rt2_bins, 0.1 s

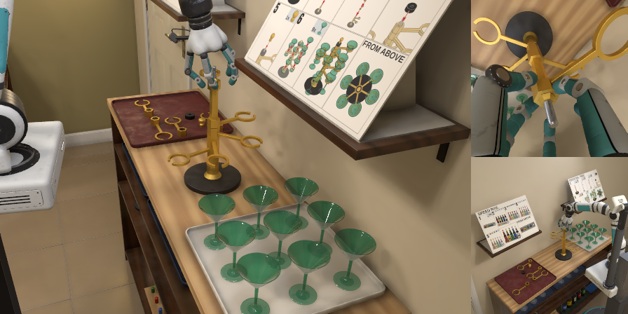R 578 123 1175, 27 6 -96, 96 -10 27, 69, tips 0 -39 146, 20 -7 148, 26 36 146, -26 36 147, -21 -8 149. Base. Camera 351 -1014 1587, 21 85 -49, 97 -23 4

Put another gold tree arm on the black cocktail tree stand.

0 127 128 123 127 116 126 142 128 128 128 128 128 128 128 128 128 128 128 128 128 128 128 128 128 128
